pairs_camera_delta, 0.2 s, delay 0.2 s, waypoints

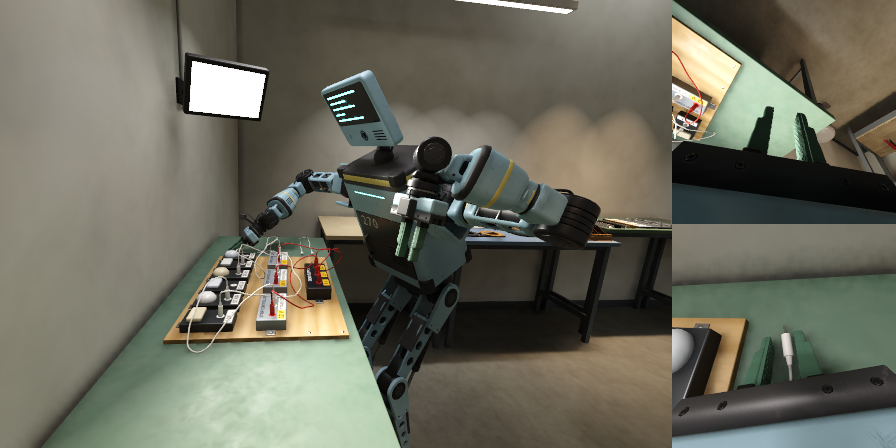R -454 116 1433, -74 65 -17, -39 -21 90, 27. L 151 62 697, -22 97 10, 54 20 -82, 27. Base. Camera 443, 5 -98 -21

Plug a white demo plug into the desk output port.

R: position x=+0 y=+3 z=+2 rotation rx=+0.0 ry=+0.1 rz=+0.0 | L: position x=+0 y=-1 z=+0 rotation rx=-0.2 ry=+0.2 rz=-0.2 | base forward=+0 left=+0 turn_left=+0.0
